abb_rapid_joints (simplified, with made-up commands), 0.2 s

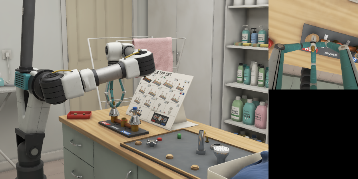R joints 109 21 -90 93 -78 94 1, 491 34 986, 0 0 -100, -32 -95 0, 15, tips 0 -15 198, 11 7 199, -11 8 199. Torso joints 273. Base. Camera -575 -1607 1430, 58 79 -18, 81 -59 -1
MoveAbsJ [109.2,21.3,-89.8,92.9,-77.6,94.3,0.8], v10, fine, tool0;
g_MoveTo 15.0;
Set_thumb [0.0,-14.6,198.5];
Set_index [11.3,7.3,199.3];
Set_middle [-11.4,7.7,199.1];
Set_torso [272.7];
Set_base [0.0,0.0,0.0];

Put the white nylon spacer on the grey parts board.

MoveAbsJ [111.7,20.8,-88.1,91.1,-75.2,97.1,0.1], v150, fine, tool0;
g_MoveTo 0.1;
Set_thumb [0.0,-0.2,193.6];
Set_index [-8.6,-5.7,190.3];
Set_middle [8.4,-5.5,190.2];
Set_base [0.1,0.0,0.0];
